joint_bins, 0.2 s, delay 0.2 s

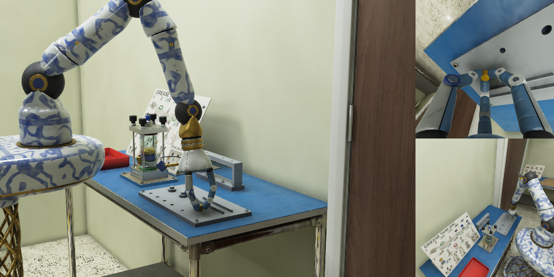R joints 29 44 -7 118 -26 12 -39, 386 -277 25, 1 -21 -98, 86 50 -10, 12, tips 0 -14 147, 13 8 148, -12 7 148. Torso joints 581. Base. Camera -327 -1491 472, 51 84 -19, 85 -52 0

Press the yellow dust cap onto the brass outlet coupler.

106 109 123 147 131 131 141 0 128 128 128 128 128 128 127 129 128 128 128 128 128
